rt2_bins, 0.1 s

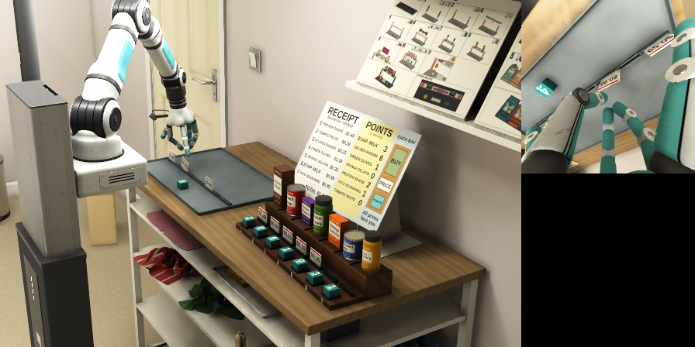R 502 398 110, 13 -1 -99, 99 -2 13, 14, tips 0 -15 146, 112 -36 129, 9 12 146, -9 12 146, -113 -37 129. Base. Camera -550 -1974 1003, 46 81 -36, 87 -50 0

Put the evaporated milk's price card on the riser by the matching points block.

0 128 147 125 129 129 130 233 128 128 128 128 128 128 128 128 128 128 128 128 128 128 128 128 128 128
